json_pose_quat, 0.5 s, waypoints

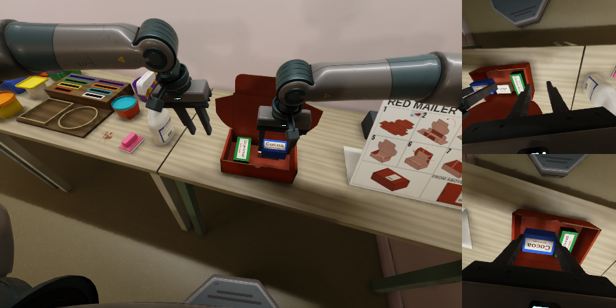R 557 -84 897, 20 -2 -98, 6 100 -1, 78. L 548 149 962, 20 -15 -97, 8 99 -14, 41. Base. Camera 133 11 1350, 64 7 -76, 11 -99 0
{"right": {"position": [0.557, -0.084, 0.897], "rotation": [0.100, 0.028, 0.995, -0.008], "gripper": 0.078}, "left": {"position": [0.548, 0.149, 0.962], "rotation": [0.103, 0.031, 0.992, -0.073], "gripper": 0.041}, "base": [0.000, 0.000, 0.000]}

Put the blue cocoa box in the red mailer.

{"right": {"position": [0.565, -0.079, 0.859], "rotation": [0.102, 0.042, 0.994, -0.004], "gripper": 0.076}, "left": {"position": [0.547, 0.148, 0.962]}}
